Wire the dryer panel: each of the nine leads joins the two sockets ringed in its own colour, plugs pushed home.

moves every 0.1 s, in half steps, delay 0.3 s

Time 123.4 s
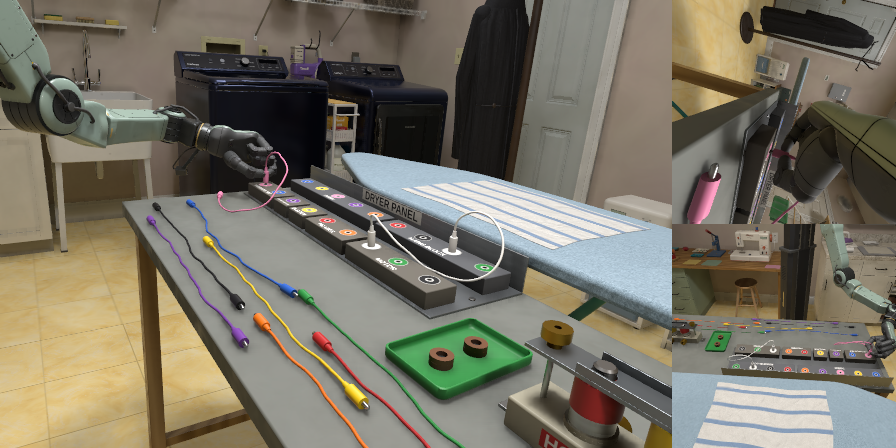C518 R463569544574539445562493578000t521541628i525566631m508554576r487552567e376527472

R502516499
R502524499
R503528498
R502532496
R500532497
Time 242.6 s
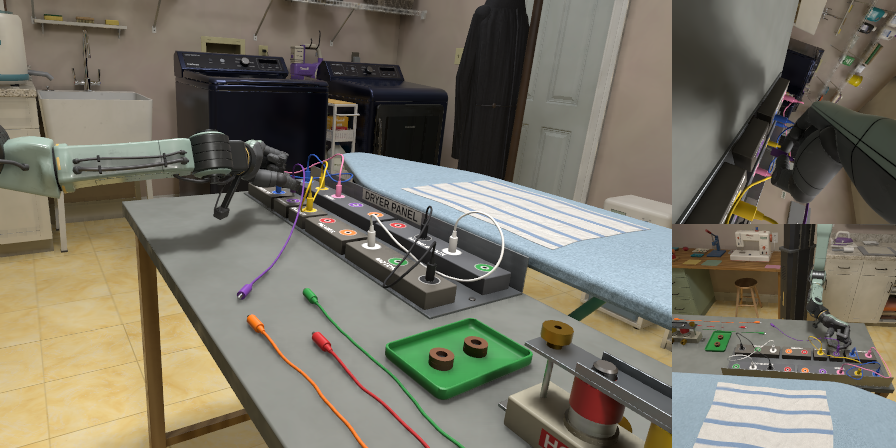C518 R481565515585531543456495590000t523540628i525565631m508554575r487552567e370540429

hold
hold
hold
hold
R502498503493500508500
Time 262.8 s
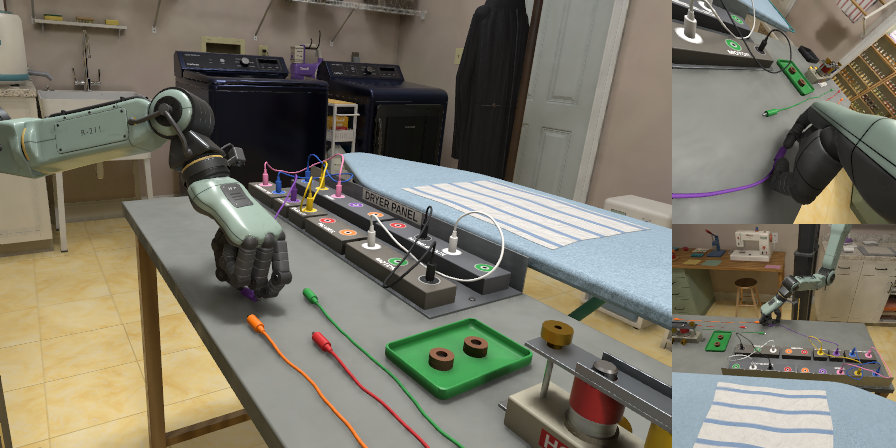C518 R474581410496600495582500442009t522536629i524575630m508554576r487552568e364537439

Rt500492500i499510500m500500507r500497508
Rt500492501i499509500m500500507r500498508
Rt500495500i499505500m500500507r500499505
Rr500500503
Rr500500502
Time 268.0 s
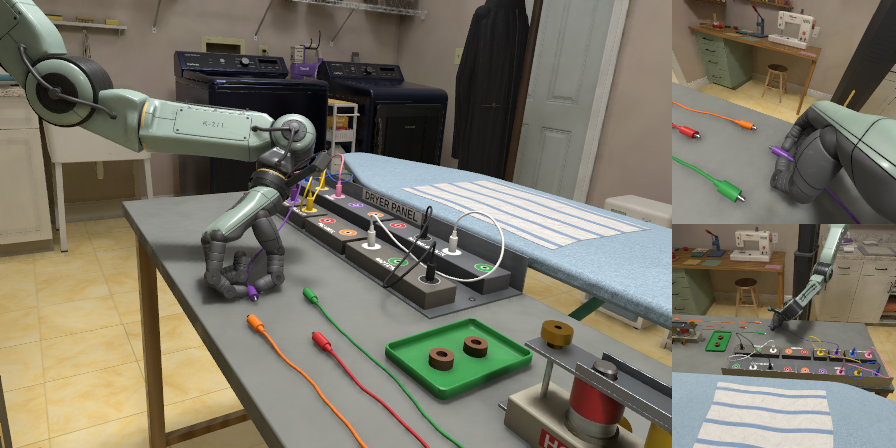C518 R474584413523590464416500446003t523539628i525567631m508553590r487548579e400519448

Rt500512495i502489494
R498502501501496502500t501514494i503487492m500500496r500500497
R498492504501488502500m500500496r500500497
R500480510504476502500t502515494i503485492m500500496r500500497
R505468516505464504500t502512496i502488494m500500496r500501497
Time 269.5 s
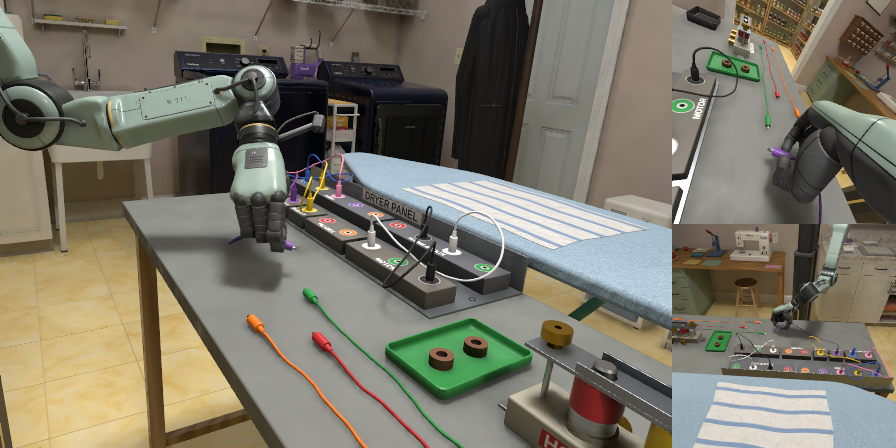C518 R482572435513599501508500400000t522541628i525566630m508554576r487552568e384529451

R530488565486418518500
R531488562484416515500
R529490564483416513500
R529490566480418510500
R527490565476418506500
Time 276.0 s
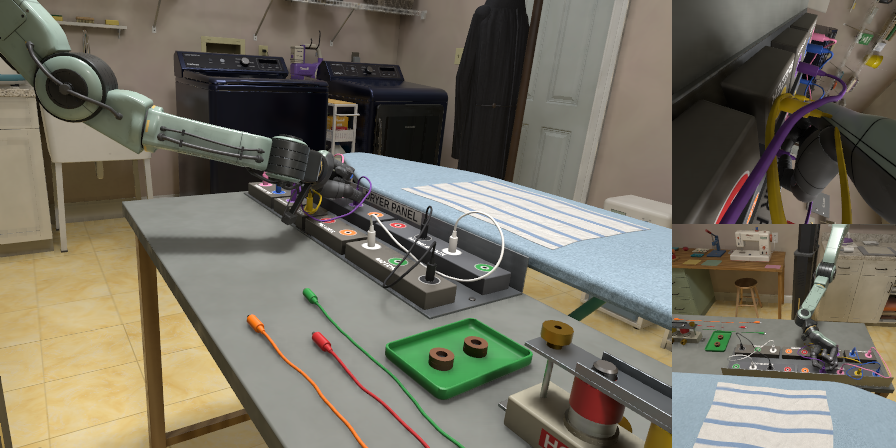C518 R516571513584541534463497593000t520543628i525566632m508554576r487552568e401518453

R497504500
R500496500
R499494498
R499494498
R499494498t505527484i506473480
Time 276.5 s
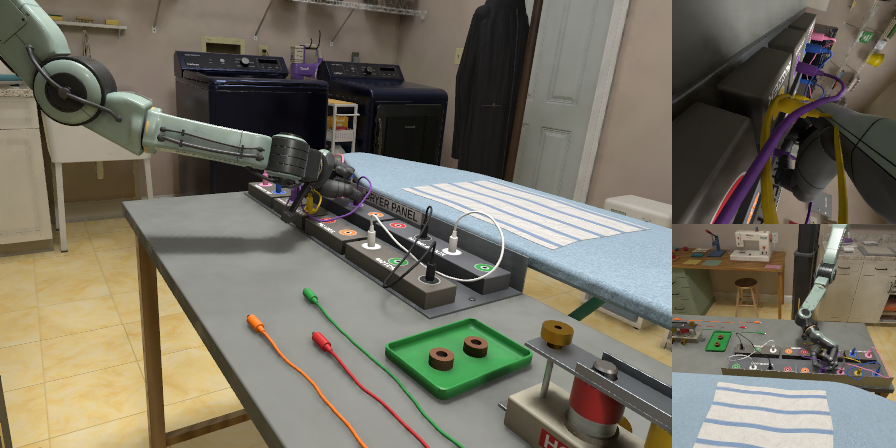C518 R516571513584543534464497593000t520543628i525566632m508554576r487552568e400519453

Rt506529481i507471477
hold
Ri507470477
hold
R498498501497500500500
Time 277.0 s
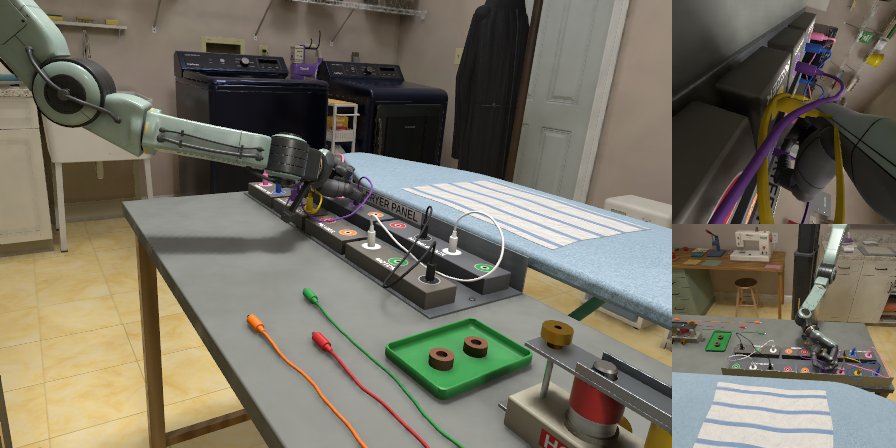C518 R516570513584542534464497593000t521543629i524566632m508554576r487552568e399519453

R498500501494500502500
R500506500494500502500
R500512500
R500520500
R498526501
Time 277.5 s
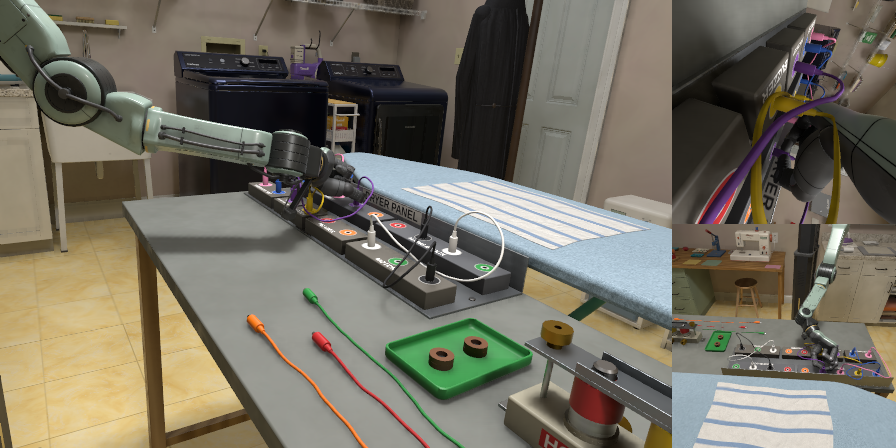C518 R516570513584544533464499593000t521543629i525566632m508554576r487552568e399519453

R498532501
R498536501
R498538501
hold
hold
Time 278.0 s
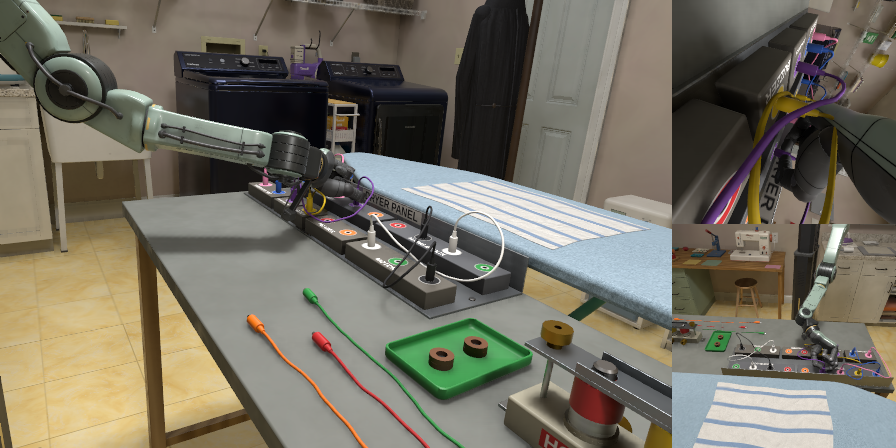C518 R516571513584543533464499593000t519543628i524566632m508554576r487552568e401518454

hold
R498518501
R498504501
R500498500
R500494500
hold
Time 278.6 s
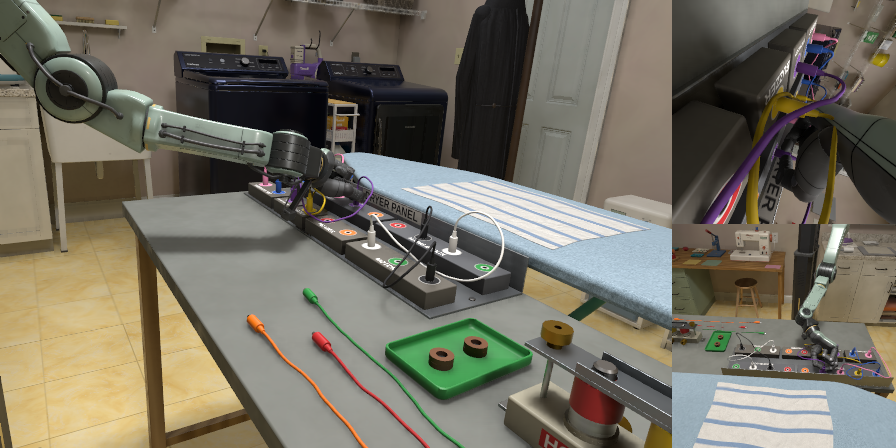C518 R516571513583545532464500593000t519543628i524566632m508554576r487552568e400518454

hold
R500500500i507471477
R500504500t505520488i504481485m500499503r500498502
Rt503499497i500503495m500498509r500497508
Rt502485500i498519498m499500509r500498507
Rt502481501i497522499m499499509r500498508
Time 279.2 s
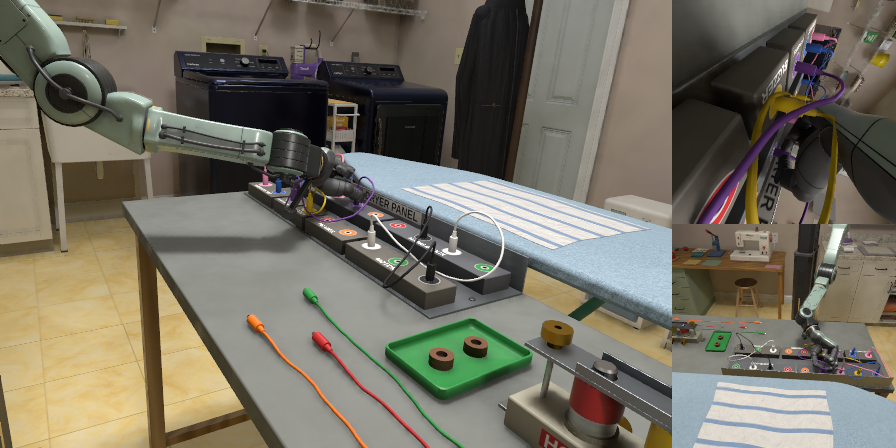C518 R516571513584544533464500593000t520543629i525566632m508554576r487552568e399519453

R496502498t500483501i497519501m500500506r500499506
R490498497t500493500i499507500
R482492493t500499500i500501500m500500502
R468480492i500499500
R456468489500502500500i500499500
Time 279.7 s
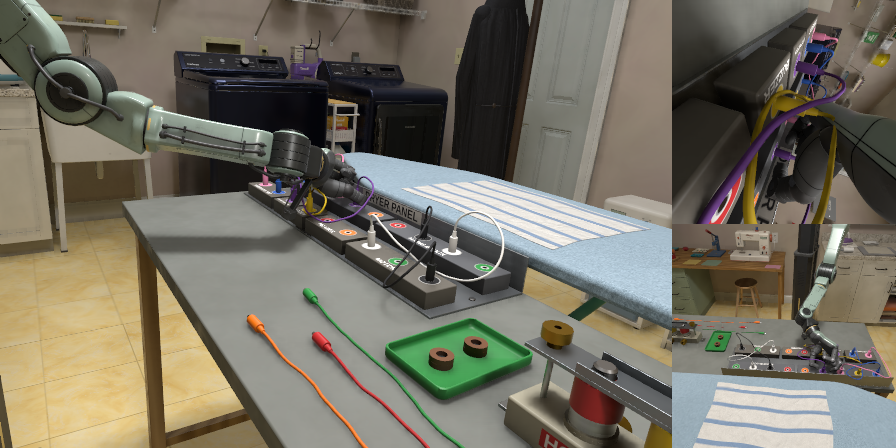C518 R516571513583544532464500593025t522526629i522587630m508552588r487548578e399519453

R448460495498504504500t500502500i500498500
R446454502496508508500t500504499i500496499m500500497r500500497
R443452508497510510500t500505499i501495499m500499496r500500496
R438454518497512515500t500499500i500501500m500500501r500500501
R430456527495514519500m500500502
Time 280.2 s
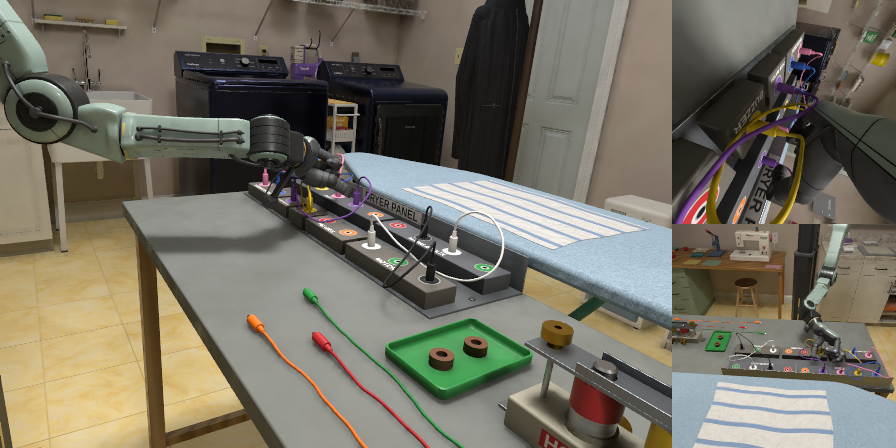C518 R505563511583547530466500594025t522526629i522587630m508552590r487548580e384529451

R422458533494518522500
R413464537496520524500
R405470543495520526500t500499500
R400474547496522531500
R397478550497524532500
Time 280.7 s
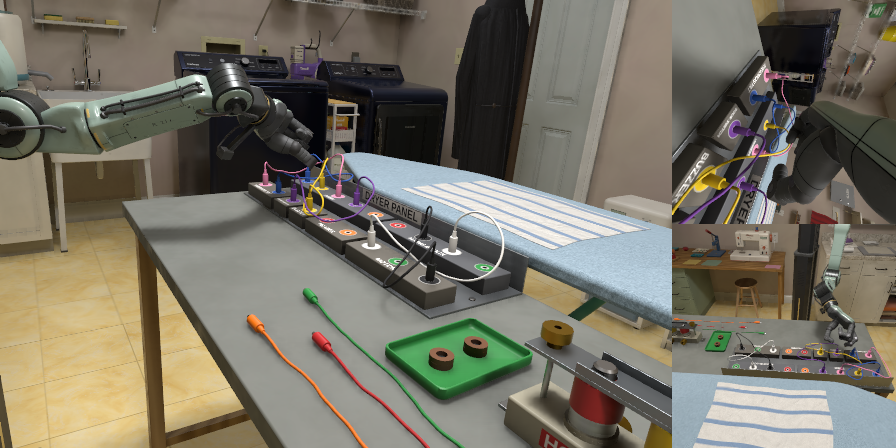C518 R488553516578560518478500597025t522526628i522587630m508552589r487548580e372534453

R392484550499524531500
R390488550500524533500
R388490551501526534500
R386492553504526535500
R386494553506524534500
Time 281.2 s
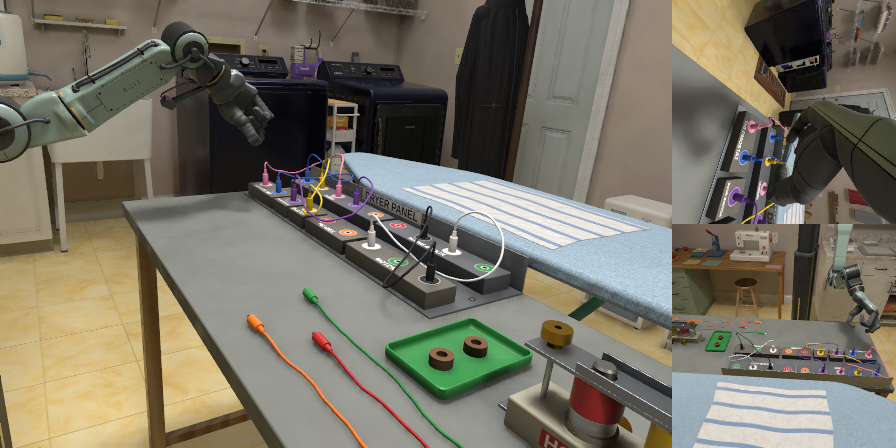C518 R459547528561579500499500600026t522525628i522587630m508552589r487548580e362536458

R386494553506524534500
R384494552507524535500
R382496553511526534500
R384498552513526533500
R382498551513524533500
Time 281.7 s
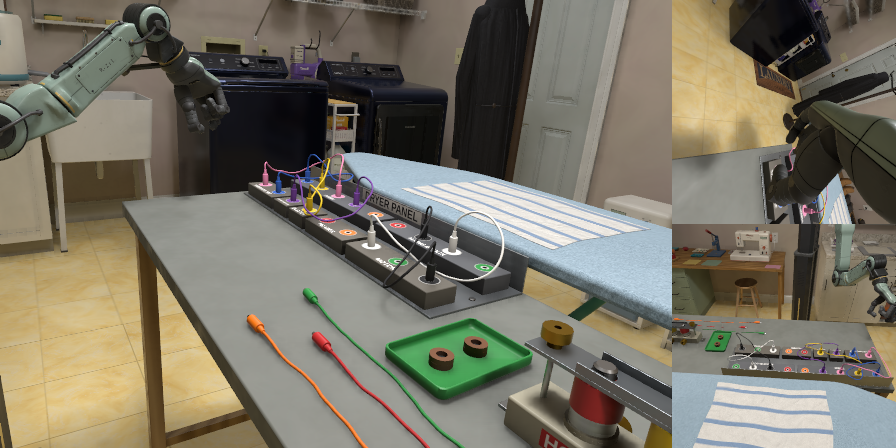C518 R426545541533594492524500597026t522525628i522587630m508552589r487548580e356537463

R382498551514524532500
R384498549516524531500
R384498549516524531500
R388498549518524529500
R396498545518522527500
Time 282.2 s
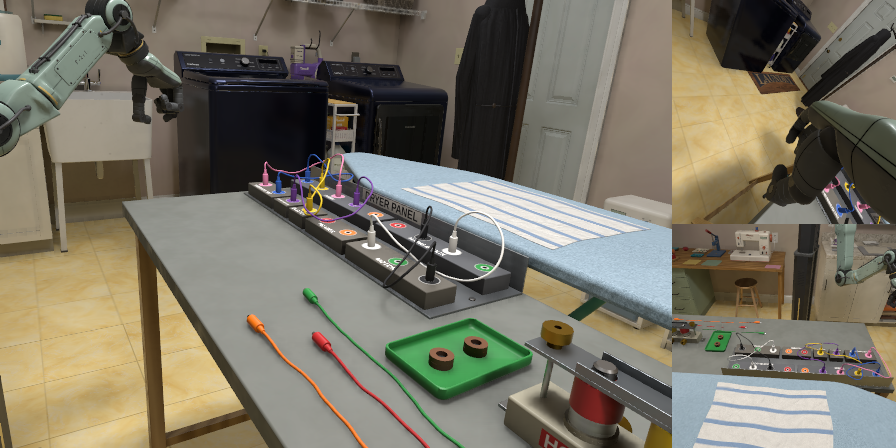C518 R393544556503600499547500588026t522525628i522587630m508552589r487548580e349537465

R411498539517518522500
R429498530515514516500
R450498521511510511500
R470500513507506509500
R485500507
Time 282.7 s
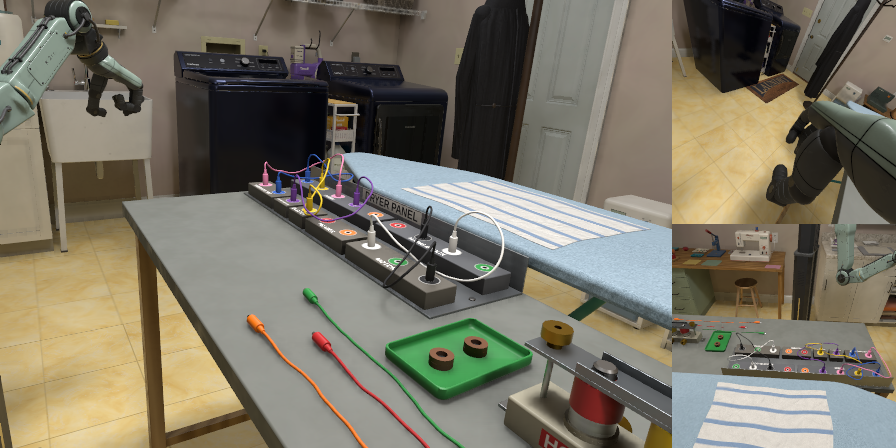C518 R362544569480597516565500576026t522525628i522587630m508552589r487548580e342538464

R494500502
hold
hold
B500500501
B500500509
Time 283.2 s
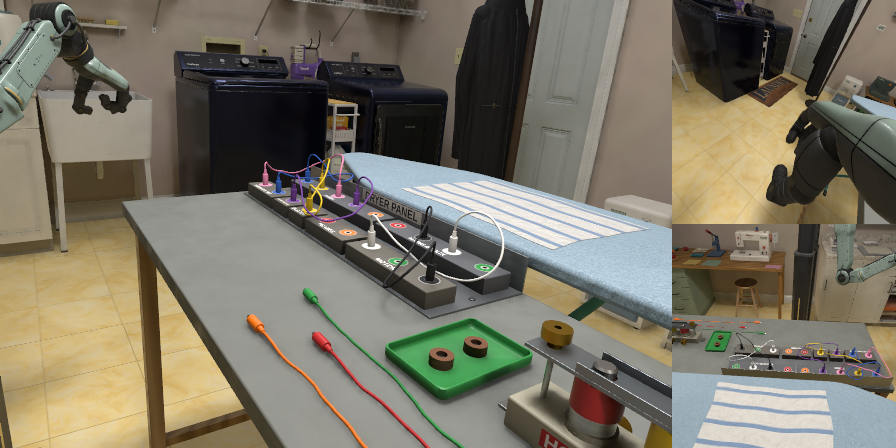C518 R354543573475594523568500573026t522525628i522587630m508552589r487548580e340538463

B500500523
R498500501 B500500538
R496500501 B500500548
B500500552
B500500551
B500500545
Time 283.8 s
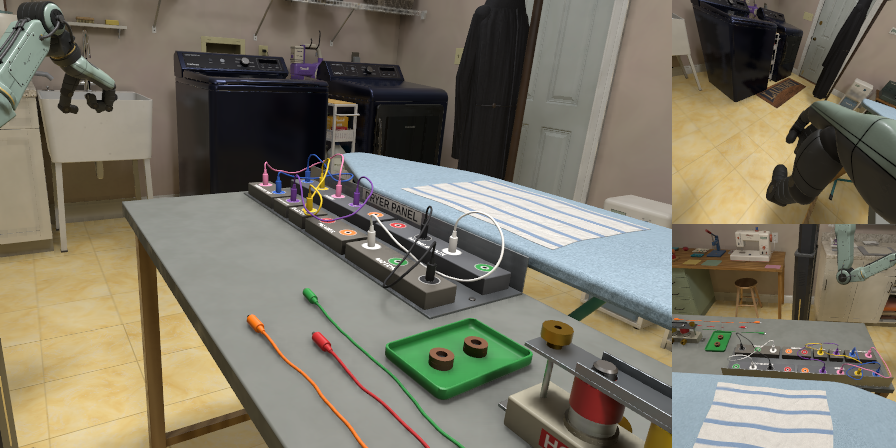C518 R342544573473594521562501578026t522525628i522587630m508552589r487548580e338538463

B500500534
B500500519
R503500500 B497500506
B488500500
B475500499
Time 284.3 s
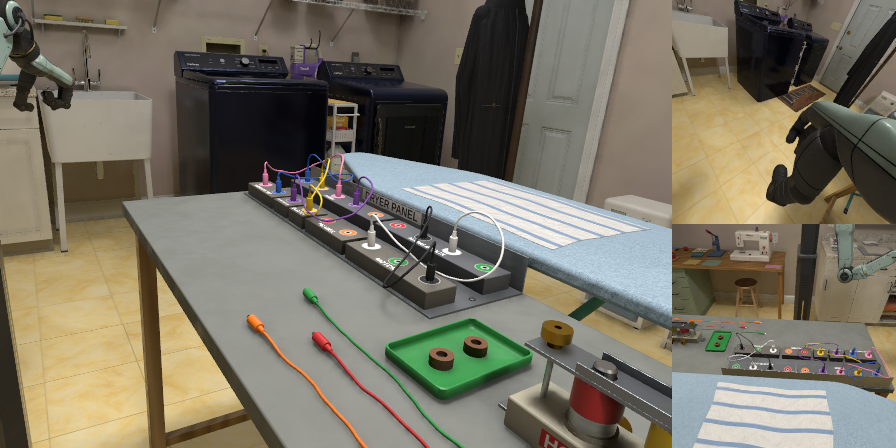C518 R317544571470594516549500587026t522525628i522587630m508552589r487548580e331538462

B463500499
B454500499
B450500500
B450500500
B455500500
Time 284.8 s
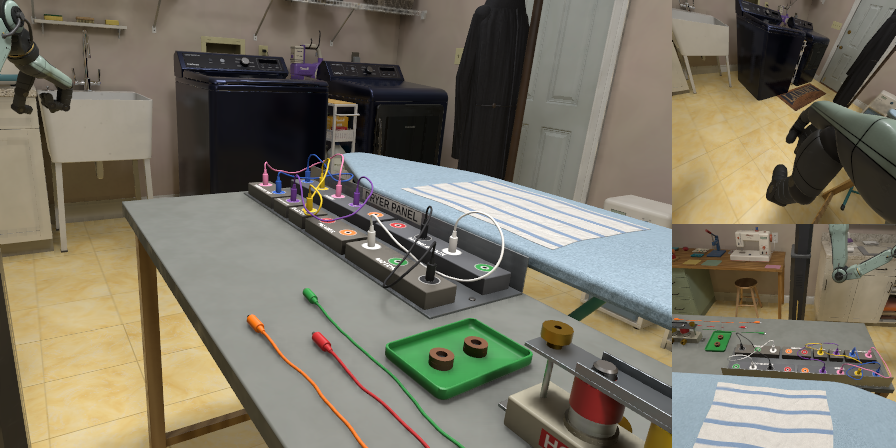C518 R323544561470594516548501588026t522525628i522587630m508552589r487548580e336538453

B464500500
B476500500
R498502504 B489500500
B498500498
B501500494
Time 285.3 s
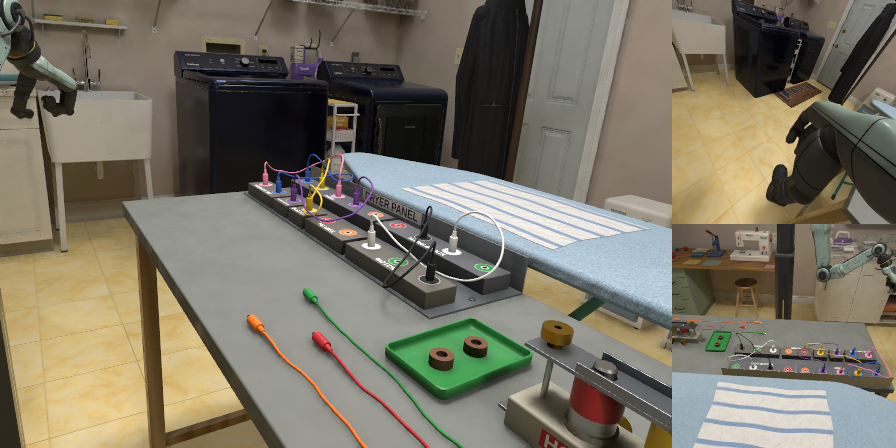C518 R336543539470594516548500588026t522525628i522587630m508552589r487548580e349538432

B501500488
B500500483
B500500479
B500500475
B500500470
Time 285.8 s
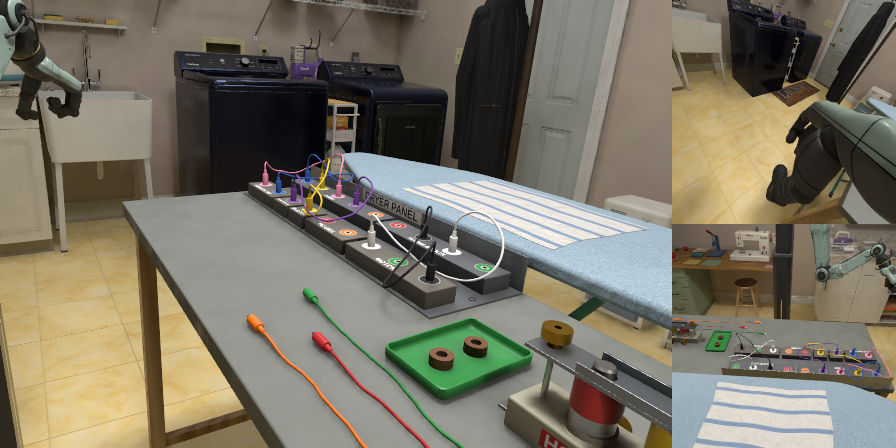C518 R340544540470594517550500586026t522525628i522587630m508552589r487548580e351538430

R501500502 B500500466
B500500462
B500500458
B500500454
B500500450
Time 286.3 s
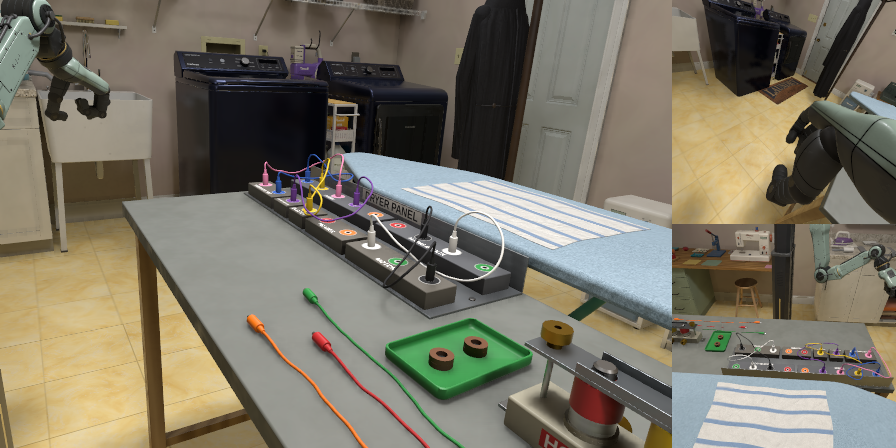C518 R357543541472594520560500580026t522525628i522587630m508552589r487548580e355538431

B500500447
R502500499 B500500444
B500500441
B500500438
B500500437
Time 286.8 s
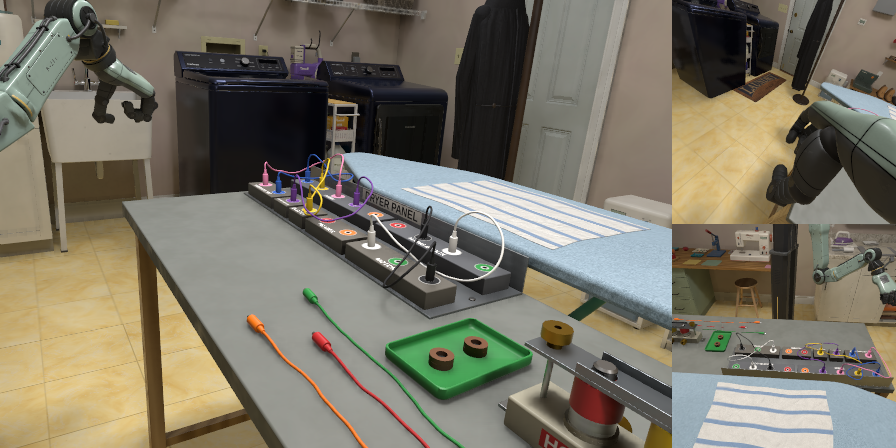C518 R385543540477594525574501568026t522525628i522587630m508552589r487548580e362538431

B500500435
R500500500 B500500433
B500500431
B500500431
B500500430
